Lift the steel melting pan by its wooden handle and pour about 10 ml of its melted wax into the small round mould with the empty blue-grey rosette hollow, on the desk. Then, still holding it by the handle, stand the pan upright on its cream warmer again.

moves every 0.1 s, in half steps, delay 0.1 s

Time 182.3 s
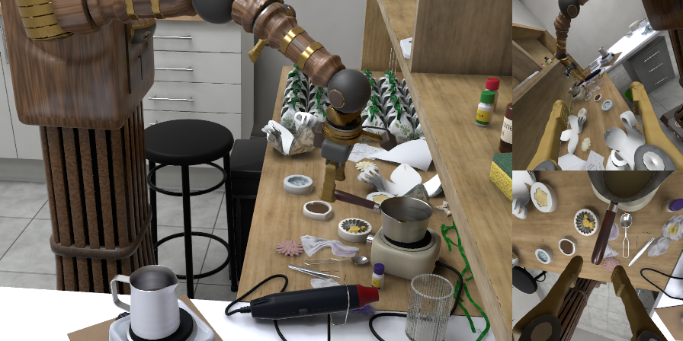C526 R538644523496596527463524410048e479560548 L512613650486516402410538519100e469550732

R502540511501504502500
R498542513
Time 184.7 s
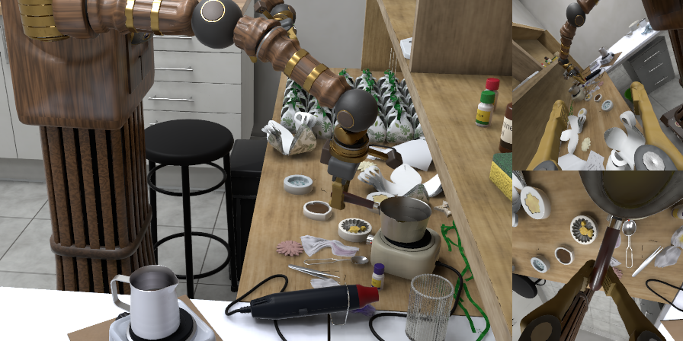C526 R541651525495596528462524411006e479568545 L512613650486516402410538519100e469550732

hold
R483490503
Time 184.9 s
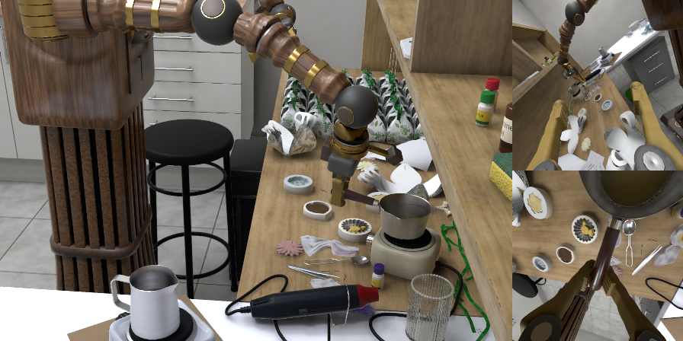C526 R541649525495596528462524411006e479567545 L512613650486516402410538519100e469550732

hold
hold
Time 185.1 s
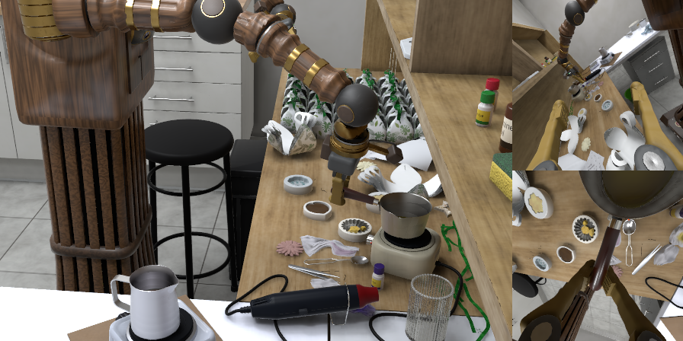C526 R541649525495596528461524411006e479567545 L512613650486516402410538519100e469550732

hold
R483496503501502497500
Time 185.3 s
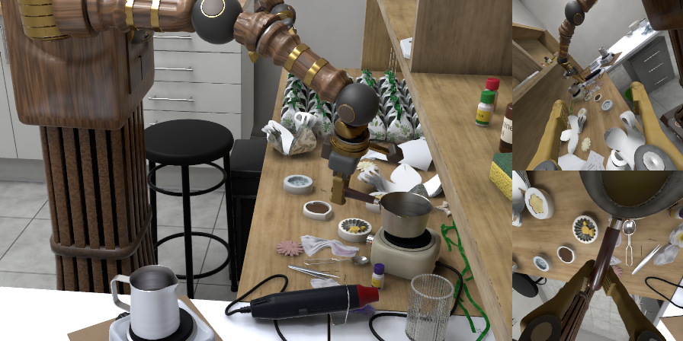C526 R541649525495596528461524411006e479567545 L512613650486516402410538519100e469550732

hold
hold
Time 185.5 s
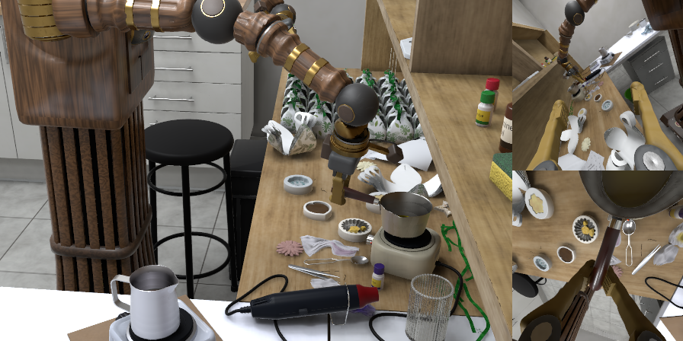C526 R541649525496596528461524411006e479566545 L512613650486516402410538519100e469550732

hold
R482498504500500500500
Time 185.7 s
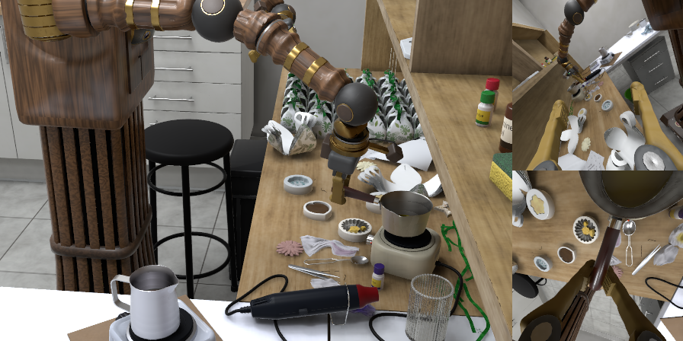C526 R541649525496596528461524411006e479566545 L512613650486516402410538519100e469550732

hold
hold
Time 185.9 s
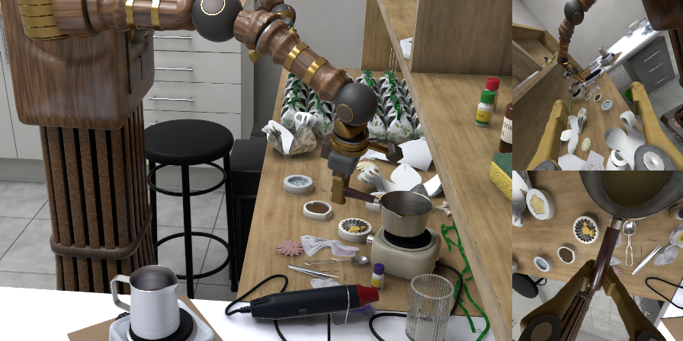C526 R541649525496596528462524411006e479566546 L512613650486516402410538519100e469550732

R480496510
R474492518499498498500
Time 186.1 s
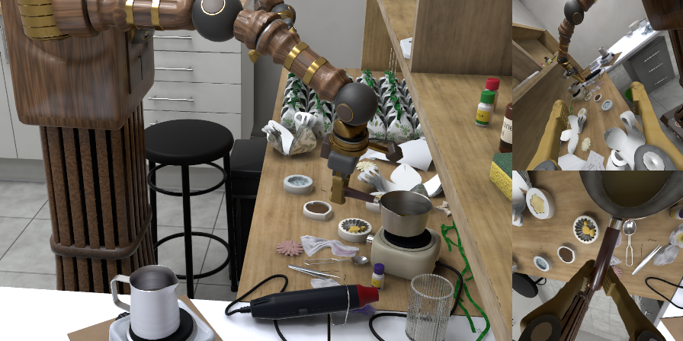C526 R541649525496596528462524411006e479565546 L512613650486516402410538519100e469550732

R458488538499492498500e506492536
R436486556499486498500e507470561
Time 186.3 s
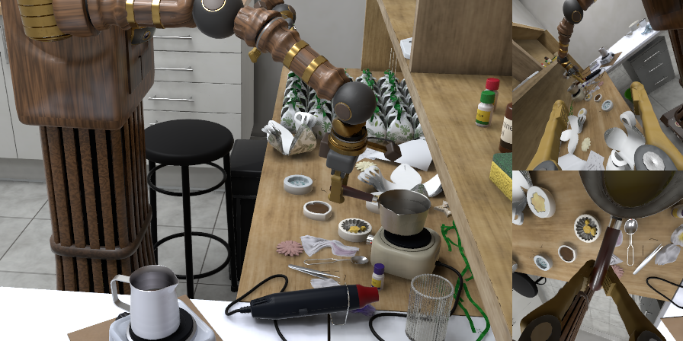C526 R539648527496596528463524410006e479562549 L512613650486516402410538519100e469550732

R418490576500476500500e503464578
R413492591502468499500e498468585
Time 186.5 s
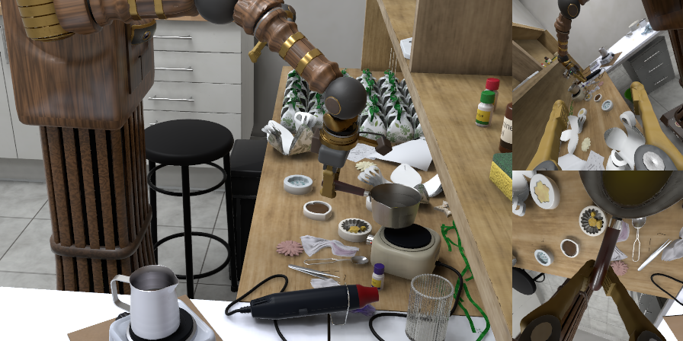C526 R534647532495596527468524409006e479556557 L512613650486516402410538519100e469550732

R414496600503460498500e494472579
R415500602508458498500e493476558
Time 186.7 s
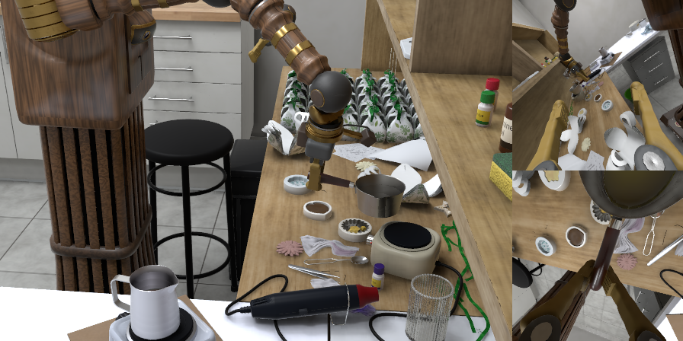C526 R527647540493596527477525406006e478551565 L512613650486516402410538519100e469550732

R418504600513456499500e492474526
R421506598519456500500e493476497
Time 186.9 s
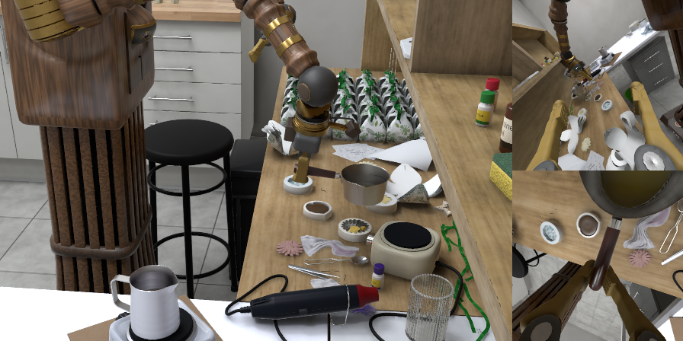C526 R521648548490595528488527404006e477547570 L512613650486516402410538519100e469550732

R425508595523456500500e497480476
R428508593526456500500e501494471
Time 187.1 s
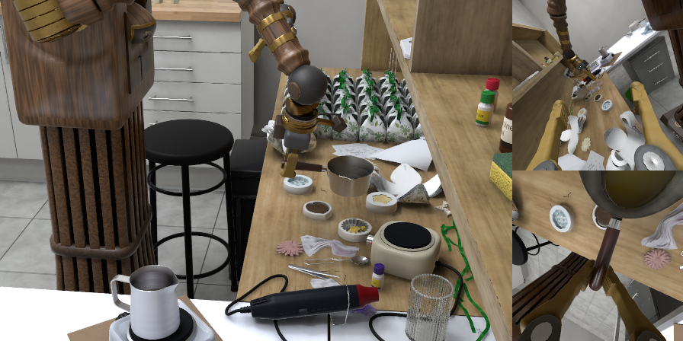C526 R515649555486594532500532405006e475542569 L512613650486516402410538519100e469550732

R431510590527458502500e507510477
R433512586531458504500e511528484
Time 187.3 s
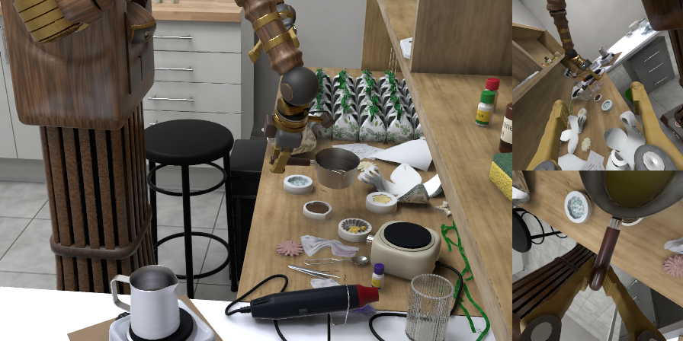C526 R510650562481591537511539409006e475540568 L512613650486516402410538519100e469550732

R437514581532462506500
R439514577536464509500
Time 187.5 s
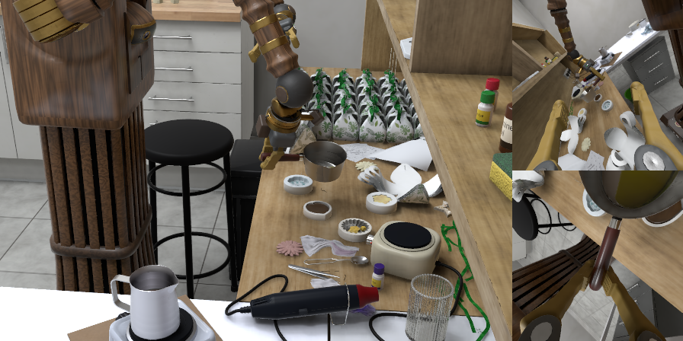C526 R505651569475587542520547414006e475541567 L512613650486516402410538519100e469550732

R442516571537466510500
R445516564539470514500
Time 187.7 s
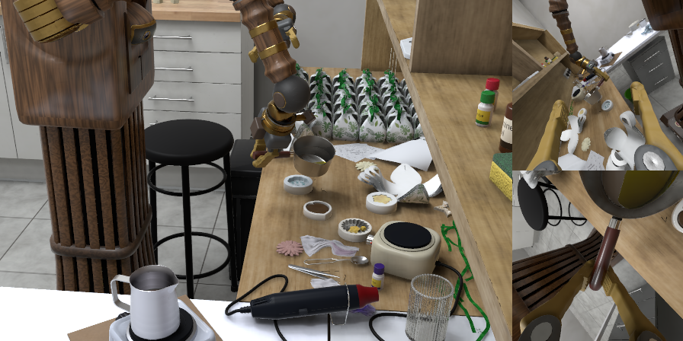C526 R500652575468582547526555421006e476543566 L512613650486516402410538519100e469550732

R451518558541474517500
R456516551542478519500
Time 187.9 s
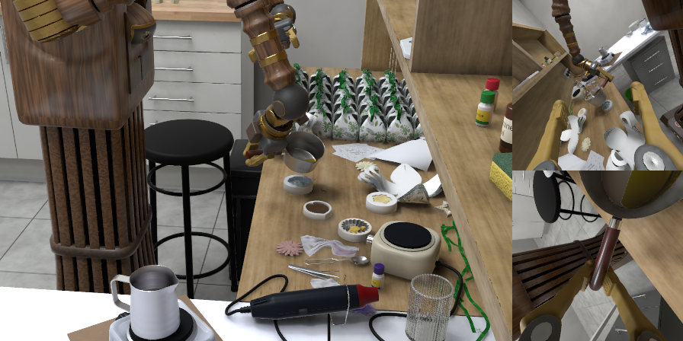C526 R497654579460575552530565430006e477547565 L512613650486516402410538519100e469550732

R463516539539484518500
R471512529537488517500
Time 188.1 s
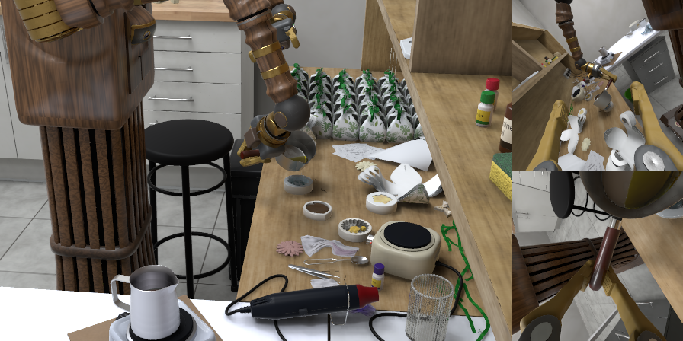C526 R494656583453567558530574439006e479552562 L512613650486516402410538519100e469550732

R481510519527494514500
R487506510521498511500
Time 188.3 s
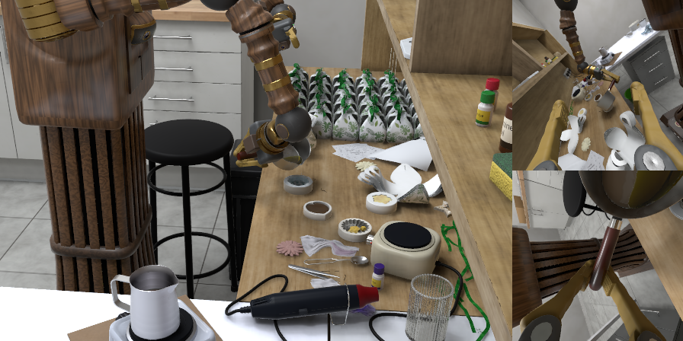C526 R492657585449559562527580447006e479557560 L512613650486516402410538519100e469550732

R491502505
hold
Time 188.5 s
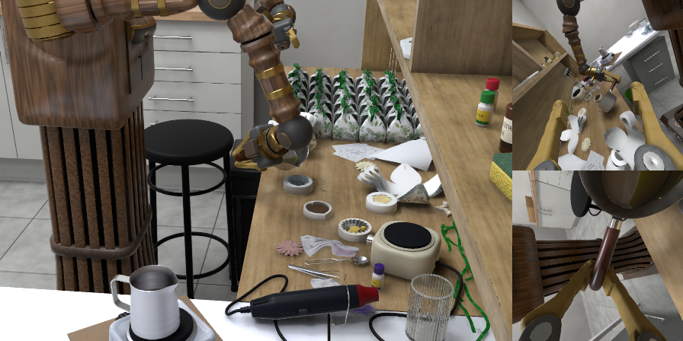C526 R492657585447555565525583450006e480560559 L512613650486516402410538519100e469550732

hold
R497498502502500499500
